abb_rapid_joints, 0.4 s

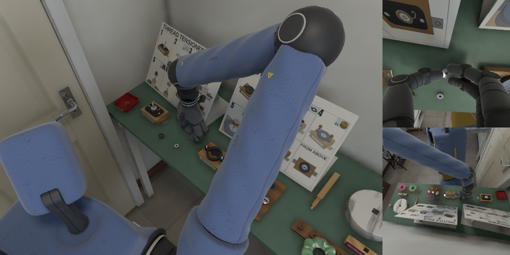R joints 138 13 -128 121 -46 28 -57, 607 14 21, 1 0 -100, -33 -94 0, 8, tips 0 -18 158, 15 10 159, -15 15 160. Torso joints 456. Base. Camera -47 -351 930, 57 32 -76, 42 -90 -6
MoveAbsJ [137.8,12.6,-128.2,121.0,-45.9,27.5,-57.3], vmax, fine, tool0;
g_MoveTo 7.6;
Set_thumb [0.0,-17.7,158.5];
Set_index [15.2,10.0,159.4];
Set_middle [-15.2,14.8,160.1];
Set_torso [455.8];
Set_base [0.0,0.0,0.0];

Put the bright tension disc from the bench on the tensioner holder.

MoveAbsJ [139.2,13.2,-127.4,120.6,-46.7,29.7,-57.7], vmax, fine, tool0;
g_MoveTo 0.0;
Set_thumb [0.0,-16.5,157.5];
Set_index [15.2,8.2,158.6];
Set_middle [-15.2,12.6,159.2];
Set_base [0.0,0.1,0.0];
